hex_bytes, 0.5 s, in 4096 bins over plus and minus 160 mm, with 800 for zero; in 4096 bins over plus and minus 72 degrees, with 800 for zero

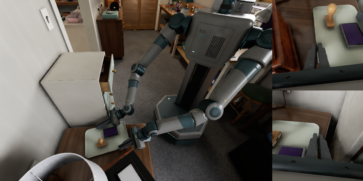R -266 813 464, -86 41 -30, -30 8 95, 6. L -84 812 316, -73 67 -15, -29 -11 95, 6. Camera 833, 1 69 72, 100 -2 0

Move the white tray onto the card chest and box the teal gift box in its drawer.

9657FA6C97C3809816FFF93A8066A77CA7F7829FFF
